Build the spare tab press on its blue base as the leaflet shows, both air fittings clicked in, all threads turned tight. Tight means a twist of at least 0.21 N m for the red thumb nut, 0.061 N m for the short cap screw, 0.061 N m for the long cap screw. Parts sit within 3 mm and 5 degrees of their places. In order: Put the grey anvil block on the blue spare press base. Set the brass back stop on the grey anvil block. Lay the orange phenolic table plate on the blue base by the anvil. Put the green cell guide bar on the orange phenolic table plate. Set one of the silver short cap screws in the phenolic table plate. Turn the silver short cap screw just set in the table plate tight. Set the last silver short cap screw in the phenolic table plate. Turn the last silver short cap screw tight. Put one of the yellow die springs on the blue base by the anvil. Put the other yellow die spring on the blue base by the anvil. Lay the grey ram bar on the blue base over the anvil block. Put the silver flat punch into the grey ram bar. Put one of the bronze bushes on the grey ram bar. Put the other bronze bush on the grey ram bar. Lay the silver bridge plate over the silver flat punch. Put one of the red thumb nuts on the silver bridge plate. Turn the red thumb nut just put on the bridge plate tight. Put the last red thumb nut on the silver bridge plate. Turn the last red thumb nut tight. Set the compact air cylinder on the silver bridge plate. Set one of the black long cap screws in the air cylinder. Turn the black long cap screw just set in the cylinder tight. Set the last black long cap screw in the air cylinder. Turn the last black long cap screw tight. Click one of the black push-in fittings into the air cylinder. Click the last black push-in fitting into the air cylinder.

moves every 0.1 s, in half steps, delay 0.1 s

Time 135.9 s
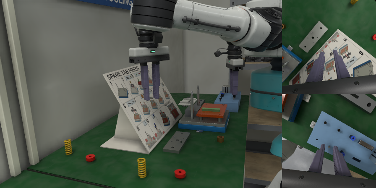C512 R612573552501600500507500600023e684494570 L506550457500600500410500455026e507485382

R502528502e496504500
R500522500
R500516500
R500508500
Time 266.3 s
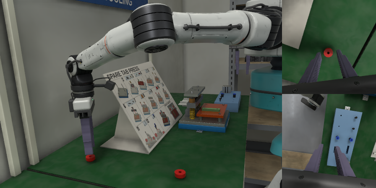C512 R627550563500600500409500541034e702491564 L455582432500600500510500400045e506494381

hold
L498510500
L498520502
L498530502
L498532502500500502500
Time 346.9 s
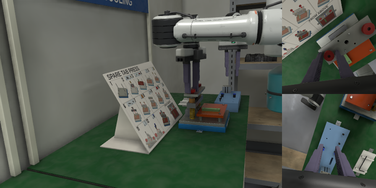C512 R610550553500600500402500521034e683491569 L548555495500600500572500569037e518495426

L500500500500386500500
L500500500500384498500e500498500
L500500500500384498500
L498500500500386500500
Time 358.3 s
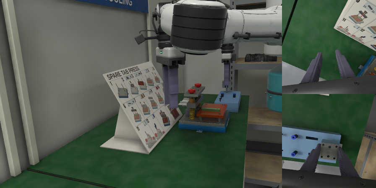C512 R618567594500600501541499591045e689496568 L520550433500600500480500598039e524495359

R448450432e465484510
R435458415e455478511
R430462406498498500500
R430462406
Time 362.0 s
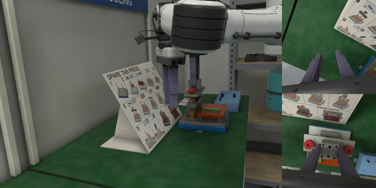C512 R555550509499600500541500591045e615484554 L520550433500600500480500598039e524495359

R500510500
R500508500
hold
hold
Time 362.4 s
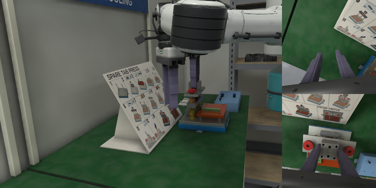C512 R555552509499600500541500591045e615485555 L520550433500600500480500598039e524495359

R500502500500500500511
hold
hold
hold
R500500500
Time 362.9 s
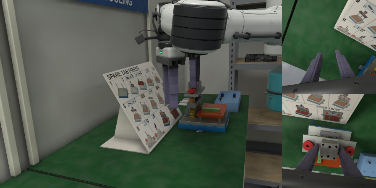C512 R555552509500600500541500591056e615485554 L520550433500600500480500598039e524495359

hold
R500496500
R500482500
R500466500
R500460500
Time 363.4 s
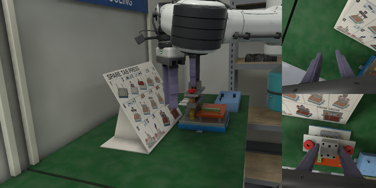C512 R555549509499600500541500591056e615484554 L520550433500600500480500598039e524495359

R500462500
R500476500
hold
hold
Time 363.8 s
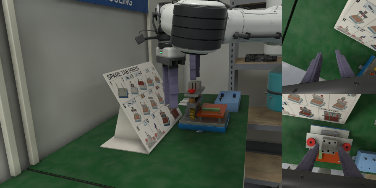C512 R555543509499600500541500591056e616481554 L520550433500600500480500598039e524495359

hold
R507498507500492500468
R516498516500482500500
R530498531500464500500
R543500543502450500500e548502532
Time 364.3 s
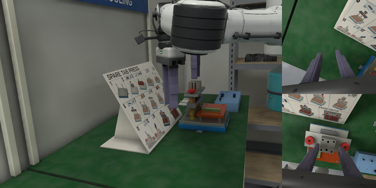C512 R557542511499600500535500594045e618481555 L520550433500600500480500598039e524495359

R552504550500442500500e557506536
R555512552500438498500e563514537
R555530554500436498500
R557546554500436498500
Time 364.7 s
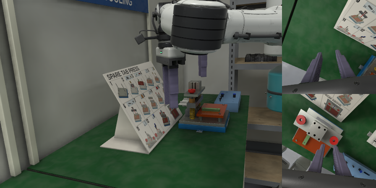C512 R567543521499600500494500600024e630483563 L520550433500600500480500598039e524495358

R557554554502436500500
R555558554502436500500
R555560554500436498500
R555560554500436498500
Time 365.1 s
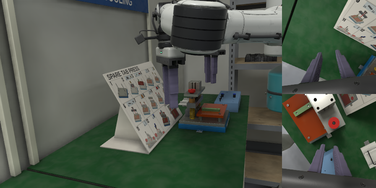C512 R579555533499600501447499585024e645491570 L520550433500600500480500598039e524495358

R555558552500438500500
R550552546500444500500
R537538536502458500500
R523526523502472498500
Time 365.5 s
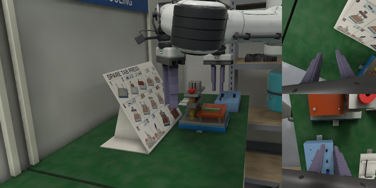C512 R591567545499600500415499553024e661497572 L520550433500600500480500598039e524495358

R509512511500486498500
R502504504500496500500
hold
hold
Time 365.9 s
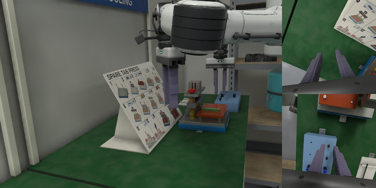C512 R594571548500600500409500541024e665498572 L520550433500600500480500598039e524495359

R500508500
R502516500e500500500
R502524500e500502500
R500528500e498504500
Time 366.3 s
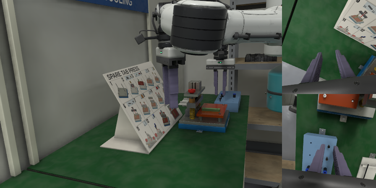C512 R594573548500600500409500541024e665499572 L520550433500600500480500598039e524495359

R500524500e494508499
R500514500
R500506500500500500500
hold
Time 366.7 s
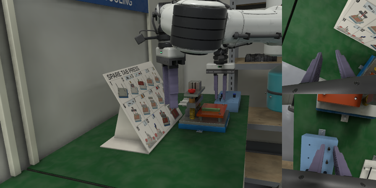C512 R594577548500600500409500541024e665500572 L520550433500600500480500598039e524495359

hold
R500500500500500500476
hold
hold
hold
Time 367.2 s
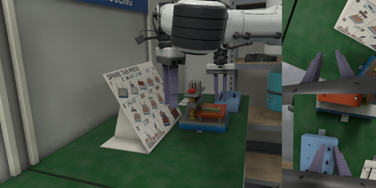C512 R594578548500600500409500541020e665500572 L520550433500600500480500598039e524495359

hold
hold
hold
R500490500
R500476500
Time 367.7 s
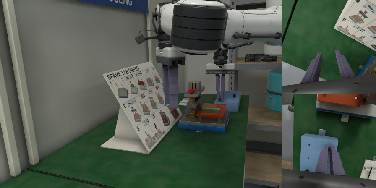C512 R594578548500600500409500541007e665500572 L520550433500600500480500598039e524495359

R500456500
R500440498500498500500
R491432491500488498500
R478430481500478498500
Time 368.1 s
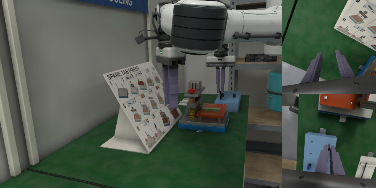C512 R594567547500600500408499540007e665497572 L520550433500600500480500598039e524495359

R459432465500462500500
R446434452500448500500
R441436447500440500500e420462487
R439436445500438500500e417464482
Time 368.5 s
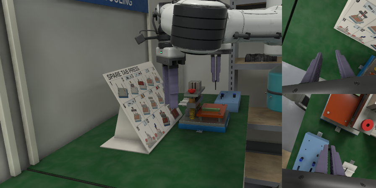C512 R585552539500600500400500508007e654492571 L520550433500600500480500598039e524495359

R437438445500438500500e417470476
R437442445500438500500e420472471
R437446445500438500500e421472465
R437452443500438500500
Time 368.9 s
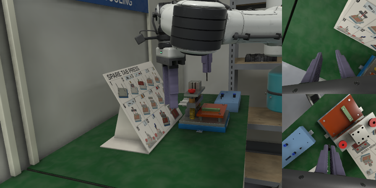C512 R571538527500600500408501462007e636484566 L520550433500600500480500598039e524495359

R439464443500438502500
R439474445498438502500
R439488447498440502500
R444496450500446502500
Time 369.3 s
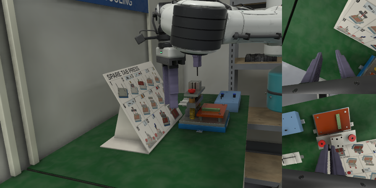C512 R557531514500600500435500424007e620480557 L520550433500600500480500598039e524495359

R457500463500458502500
R473500477500472502500
R489500489
R498500498500496500500
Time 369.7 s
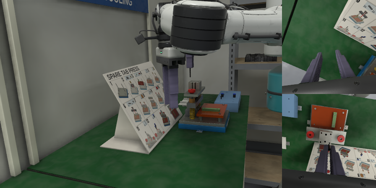C512 R549531507500600500459500409007e610480549 L520550433500600500480500598039e524495359

R500500500500500500500
hold
hold
R500510500
R500520500
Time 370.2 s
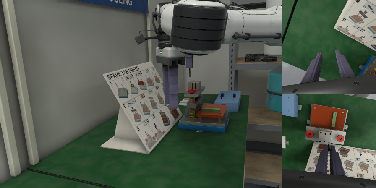C512 R549531507500600500459500409007e610480548 L520550433500600500480500598039e524495359

R500520502
R500514500
R500506500
hold
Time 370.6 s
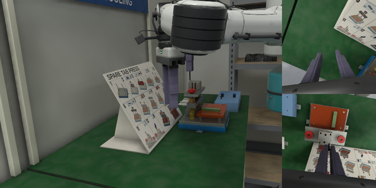C512 R549535507500600500459500409007e610482549 L520550433500600500480500598039e524495359

hold
R500502500
R500504500498500500500
R500506500
R500506500
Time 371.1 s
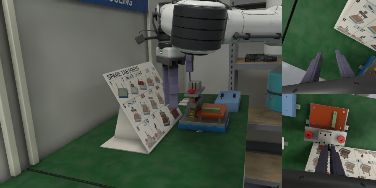C512 R549535507500600500459500409007e610482549 L520550433500600500480500598039e524495359

R500508500
R500508500
R500506500
hold
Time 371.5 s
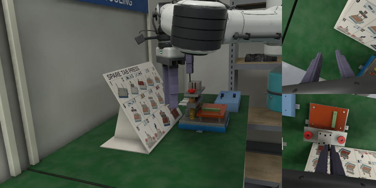C512 R549537507500600499459499409007e610483550 L520550433500600500480500598039e524495359

hold
hold
R500512500
R500524500
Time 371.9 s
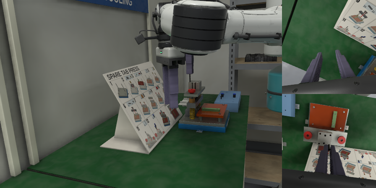C512 R549537507500600499459499409007e610484550 L520550433500600500480500598039e524495359

R500532500
R500534500
R500528500
R500516500
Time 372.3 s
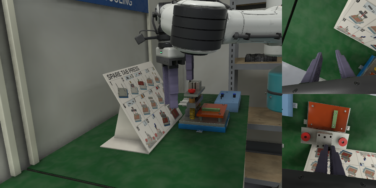C512 R549544507500600499459499409007e610487550 L520550433500600500480500598039e524495359

R500506500
hold
hold
R498504500500546498500
R498504500500590498500
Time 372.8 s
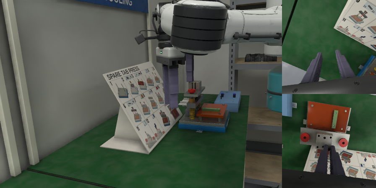C512 R549545507500600499459499409007e610488551 L520550433500600500480500598039e524495359

R498504500500608500500e502488500
R498504500500610500500
R498504500500610500500
R498504500500610500500
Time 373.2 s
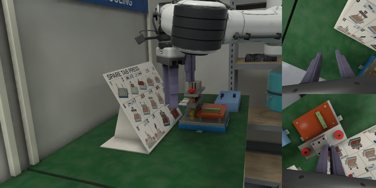C512 R549545507500600499408500461007e611486550 L520550432500600500480500598039e524495359

R498504500500610500500
R498504500500610500500
R500504500500610500500
R500504500500610500500
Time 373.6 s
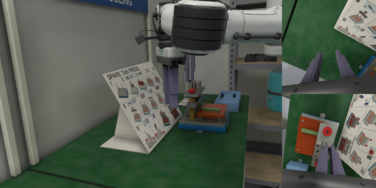C512 R549545507500600499409500540007e611484550 L520550433500600500480500598039e524495359

R500504500500608500500
R500504500500608500500
R500504500498610498500e502484498
R500504500500610498500
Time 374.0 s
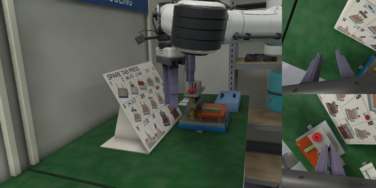C512 R549546507499600500467500594007e611482550 L520550433500600500480500598039e524495359

R500504500500610500500
R500504500500610500500
R500504500500610500500
R500504500500610498500
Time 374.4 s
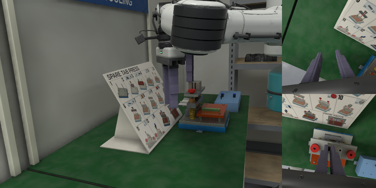C512 R549546507499600500547501588007e612479550 L520550433500600500480500598039e524495359

R500504500500610498500
R500504500500610500500
R500504500500610500500
R500504500500610500500
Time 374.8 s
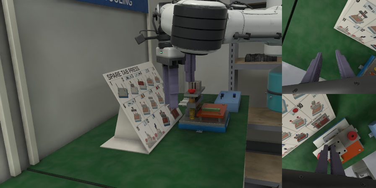C512 R549546507500600500597500526007e612476549 L520550433500600500480500598039e524495359

R500504500500610500500
R500504500500602498500
R500504500500564498500
R498504500500524500500
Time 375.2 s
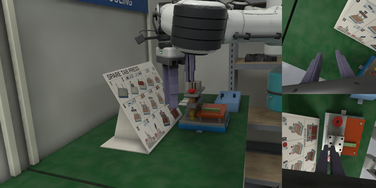C512 R549546507500600500586500449007e612473548 L520550433500600500480500598039e524495359

hold
hold
R500500500
hold
hold
